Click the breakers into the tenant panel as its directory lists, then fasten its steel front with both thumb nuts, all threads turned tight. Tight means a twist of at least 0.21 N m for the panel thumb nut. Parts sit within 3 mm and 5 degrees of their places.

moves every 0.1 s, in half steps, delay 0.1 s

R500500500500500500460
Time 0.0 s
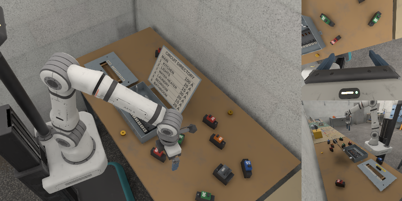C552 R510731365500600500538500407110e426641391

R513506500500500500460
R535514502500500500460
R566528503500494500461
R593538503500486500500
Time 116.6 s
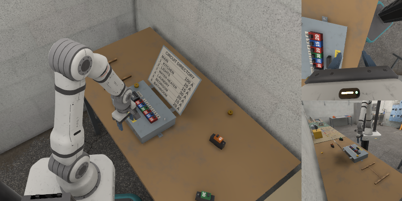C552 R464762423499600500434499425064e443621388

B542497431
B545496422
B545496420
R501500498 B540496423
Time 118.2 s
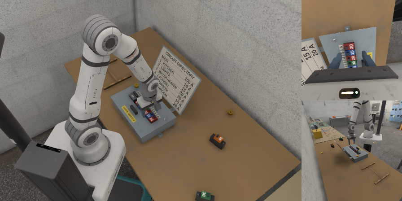C552 R491763437499600500414499450064e459622409

R584500479500468500500
R607498470500444500500
R624498469500426500500
R630502470501418498500
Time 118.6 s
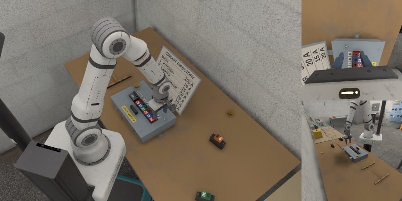C552 R510762432498600500432499427050e470625407

R632504477501416498500
R632504484499416498500
R634506492499414498500
R634508505501414498500
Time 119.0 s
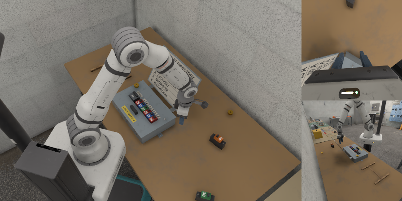C552 R538763428499600500486500401050e485634406

R632514519500414500500
R628518532500414500500
R622522547501414498500
R618524559501414498500
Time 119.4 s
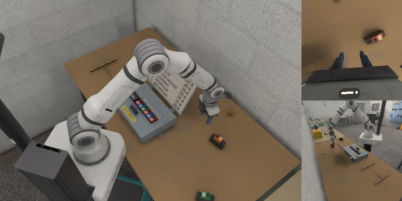C552 R565766432498600500547501412050e501649409

R613528569501414498500
R607532574501418498500
R598536571501430498500
R585538563501446498500
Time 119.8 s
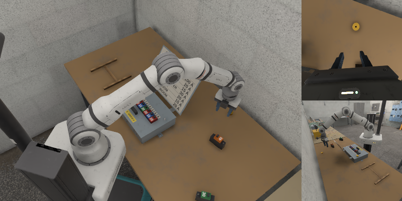C552 R588772446499600500589501454050e514673417

R559538547501468498500
R535536529
R515520513
hold
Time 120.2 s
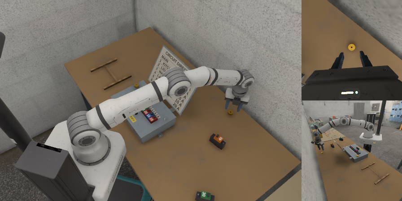C552 R600780454499600500596501472050e519692421

R499498502
hold
hold
hold
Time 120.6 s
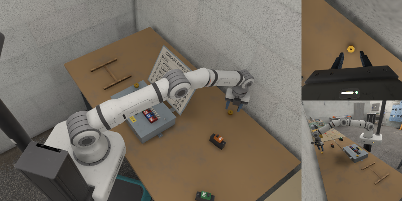C552 R600780455499600500596500472050e519691421

R498518506
R497536510
R497548510
R499546504502500501470
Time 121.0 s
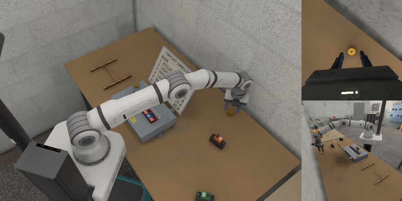C552 R599786456499600500596500472050e519695422

R498534499
R501520498
hold
hold
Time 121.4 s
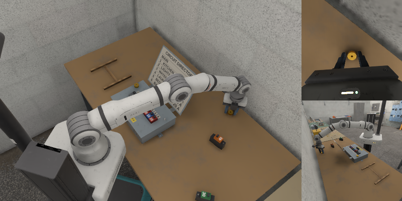C552 R599791456499600501596501472029e520699422

hold
hold
R498470499500498500500
R494438498500494500493
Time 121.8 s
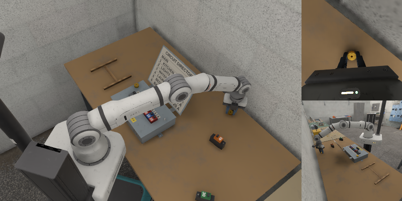C552 R599790456499600500596501472026e519697422

R479406487500474500500
R458396475500452500500
R437398460500434500500
R417412450500424500500
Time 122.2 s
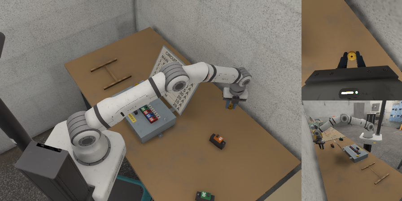C552 R591770451500600501600500503025e513673418

R404428446499420502500
R396440444499420502500
R389452446499420502500
R384460448500420500500
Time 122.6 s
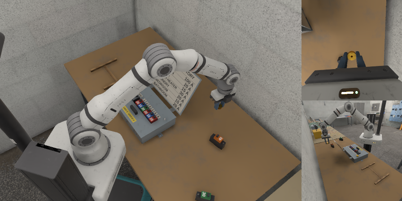C552 R570756440500600501582500557025e498647411

R380470455498420499500
R377478463498420501500
R373486476499420502500
R369494490499420502500
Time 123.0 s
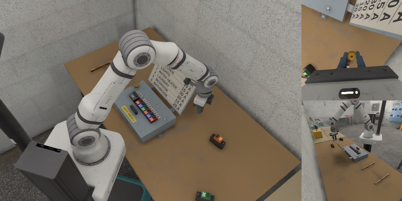C552 R545751432500600500537500593025e480630405

R369504504499420502500
R375514514499422502500
R388526518501432502500
R406536520502448501500
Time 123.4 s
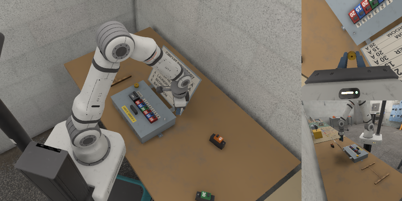C552 R518754434500600500483500598025e466623405

R439540515500470500500
R469538507500488500500
R489524501
hold
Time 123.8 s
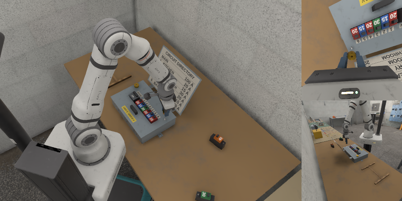C552 R510761436500600500469500595025e467624408

R500498500500500500500
hold
hold
hold
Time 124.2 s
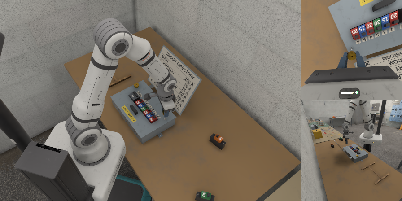C552 R510761436500600500469500595025e467624408

hold
R500516500
R500532500
R500540500
R500538500
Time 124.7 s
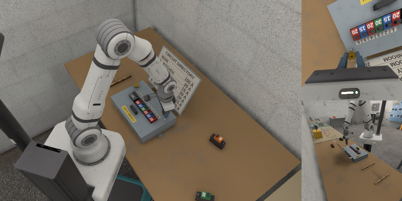C552 R510766436500600500469500595025e471627411

R498532499
R498522499
R500514500
R500512500
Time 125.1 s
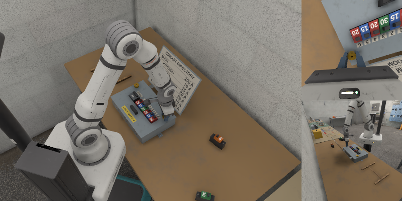C552 R509772436500600500469500595025e474630413

hold
hold
hold
hold
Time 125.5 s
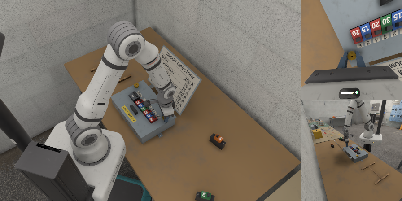C552 R509773436500600500469500595025e475630414

R500504500
R500508500500508500500
R499506502500548500500
R499504502500594500500
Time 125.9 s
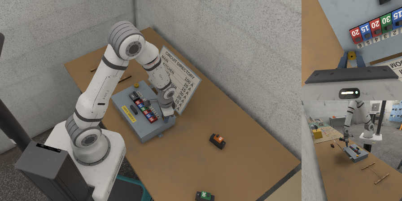C552 R509774436500600500482500598025e476631414

R501504502500620500500
R501504502500624500500
R501504502500624500500
R501504502500626500500
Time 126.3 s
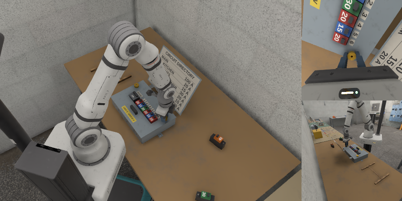C552 R509774436500600500564500577025e476631414

R501504502500626500500
R501504502500624500500
R501504502500624500500
R501504502500626500500
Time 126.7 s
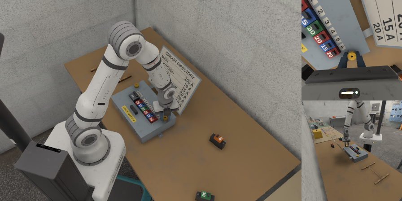C552 R510774436500600500600500498025e476631414

R501504502500626500500
R501504502500624500500
R501504502500624500500
R499504502500624500500
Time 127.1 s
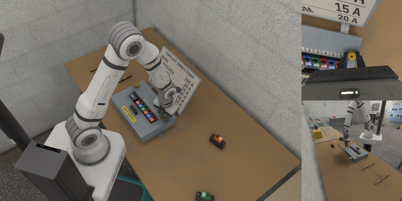C552 R510774436500600500561500421025e476631414

R499504502500626500500
R499504502500626500500
R499504502500624500500
R499504502500624500500
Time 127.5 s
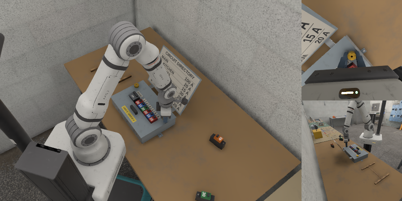C552 R510774436500600500476500403025e476631414

R499504502500626500500
R499504502500626500500
R499504502500624500500
R499504502500624500500
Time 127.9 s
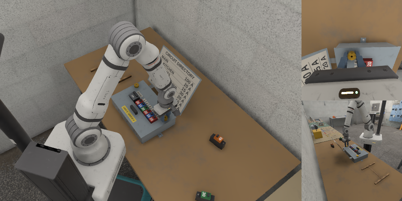C552 R510774435500600500409500458025e476631414

R499504502500626500500
R499504502500626500500
R499504502500624500500
R499504502500616500500
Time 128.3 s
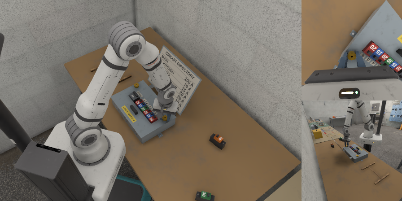C552 R510774435500600500411500545025e476631414

R499504502500576500500
hold
hold
hold
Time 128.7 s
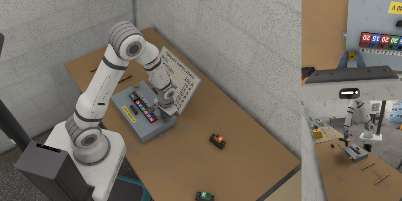C552 R509774435500600500430500571025e476631414

R499504502500488500510
R501504502500468500509
R501504502500432500500
R499502502500398500500
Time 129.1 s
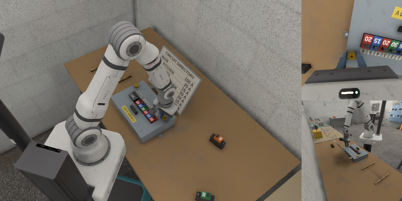C552 R510774436500600500415500552034e476631414

R498498499502380501500
R500496500502376501500
R502498501500376500500
R500498500500376500500
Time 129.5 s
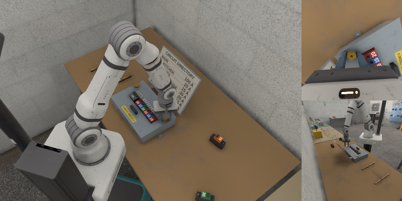C552 R510774436500600500406500467034e476631414

R500500500500376500500
R500500500500378500500
R500500500500378500500
R500500500500376500500
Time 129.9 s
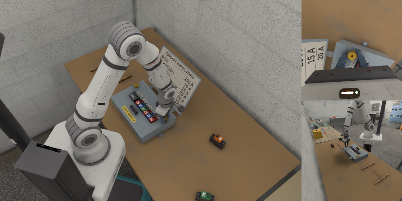C552 R510774436499600500466500406034e476631414

R500500500500376500500
R500500500500376500500
R500500500500376500500
R500498500500376500500
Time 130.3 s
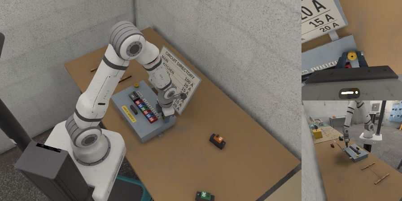C552 R510774436499600500553500415034e476631414

R500498500502378501500
R500500500502378501500
R501500498501376498500
R500500500501376498500
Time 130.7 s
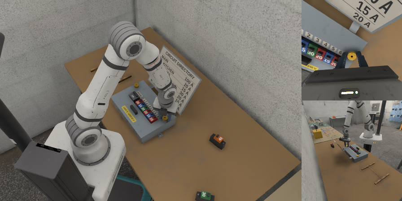C552 R510774436499600500599501488034e476631414

R500500500500376500500
R500500500500376500500
R500500500500376500500
R498500499500378500500
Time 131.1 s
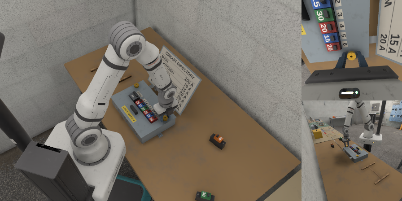C552 R510774436499600500571500571034e476631414

R500500500500378500500
R500500500501384498486
R500500500501426498500
R500498500500472500500
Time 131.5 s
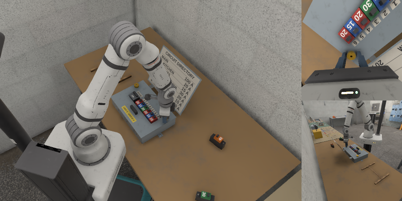C552 R510774436500600500503500600029e476631414

hold
hold
hold
R501500502502510501493
R501500502502550501504
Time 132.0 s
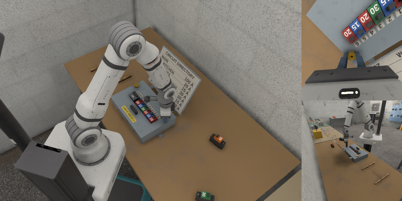C552 R509774436499600500501500600025e476631414

R501500502500596500500
R502500501500620500500
R502500501500626500500
R502500501500626500500
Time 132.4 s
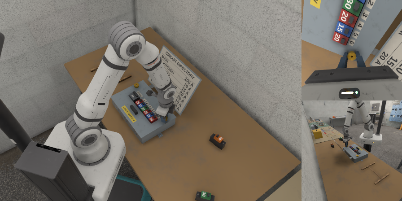C552 R509774436499600500563500577025e476631414

R502500501500624500500
R500500500500624500500
R500500500500624500500
R500500500500624500500
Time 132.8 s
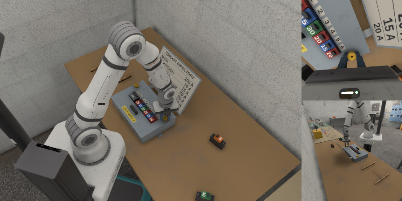C552 R510774436500600500600500498025e476631414

R500500500499624502500
R500500500499624502500
R498500499500622500500
R498500499500622500500
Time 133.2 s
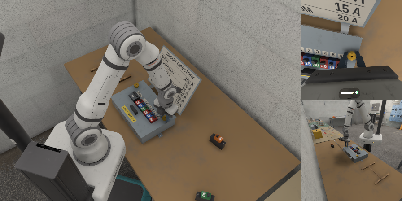C552 R510774436500600500561500421025e476631414

R498500501499624502500
R498500501499624502500
R498500501500624500500
R498500501500624500500
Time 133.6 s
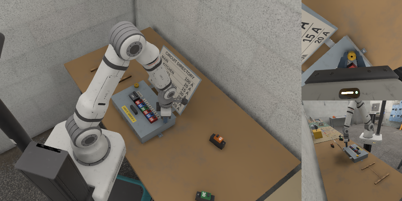C552 R510774436500600500476500403025e476631414

R497500503499624502500
R497500503501624502500
R499500504502624501500
R499500504500624500500
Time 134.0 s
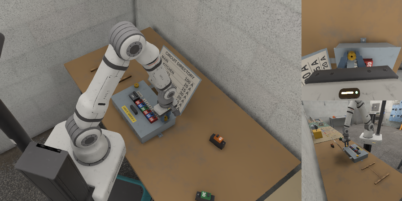C552 R510774435500600500409500458025e476631414

R499500504500624500500
R499500504500624500500
R501500504500614500500
R501500504502574501500
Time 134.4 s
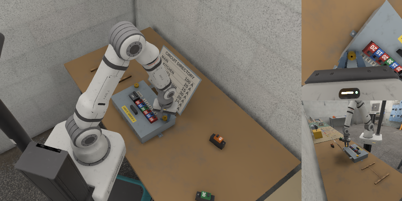C552 R510774435500600500410500544025e476631414

hold
hold
R501500504500500500500
hold
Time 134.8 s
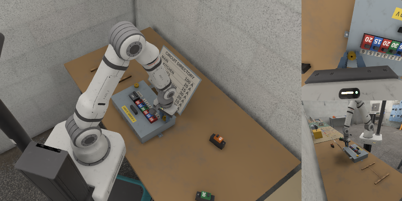C552 R509774435500600500422500563025e476631414

hold
R501500504502486501510
R501500504502466501509
R501498504500428500500
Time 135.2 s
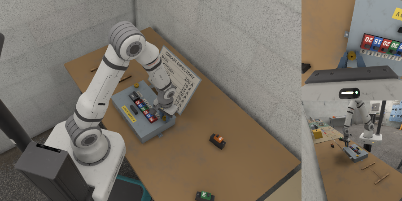C552 R509774435499600500419499558025e476631414

R501498504500394500500
R500500500502378501500
R500500500502376501500
R500500500500378500500
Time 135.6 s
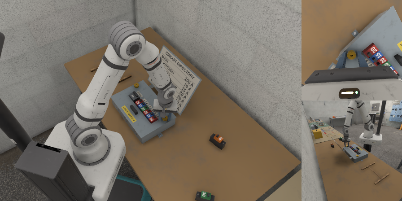C552 R510774436499600500401499488034e476631414

R499498502500376500500
R500498500500376500500
R500500500500376500500
R500500500500378500500
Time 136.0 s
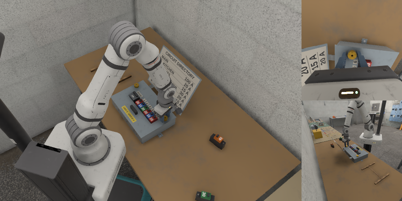C552 R510774436500600500448500415034e476631414

R500500500500378500500
R501500498500376500500
R500500500500376500500
R500500500500376500500
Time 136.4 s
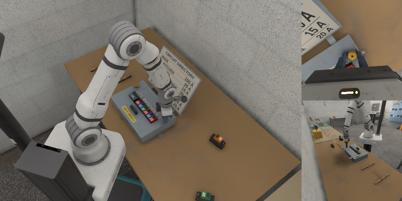C552 R510774436500600500534500406034e476631414

R500500500500376500500
R500500500500376500500
R500500500500378500500
R500498500500378500500
